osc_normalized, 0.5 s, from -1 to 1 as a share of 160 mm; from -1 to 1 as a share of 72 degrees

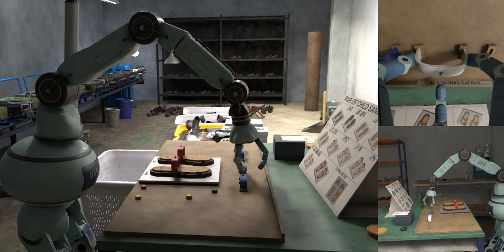R 638 -36 903, 18 0 -98, 48 87 9, 68, tips 0 -46 146, 39 25 145, -30 17 145. Base. Camera 593 -1249 1299, -12 97 -21, 99 12 -1

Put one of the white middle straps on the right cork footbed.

[-0.018, 0.000, 0.058, 0.000, 0.000, 0.000, 0.25, 0.000, 0.000, 0.000, 0.004, -0.008, -0.003, 0.000, 0.000, 0.000, 0.000, 0.000, 0.000]
